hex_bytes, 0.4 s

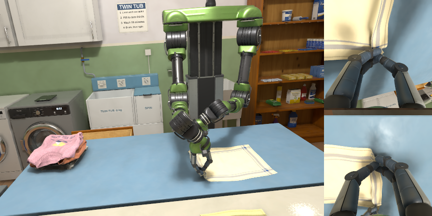R 134 562 853, 4 100 -4, -98 3 -18, 0, tips 0 -5 144, 12 2 146, -12 -3 145. L 126 564 1067, -29 96 -2, -94 -29 -17, 0, tips 0 -1 143, 12 -1 145, -12 -1 146. Base. Camera 1458, -2 31 95, 100 6 0

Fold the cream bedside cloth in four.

7FF8508A3800800800FFF8008008008008008008008008007FD8088A9800800800FFF800800800800800800800800800800800800
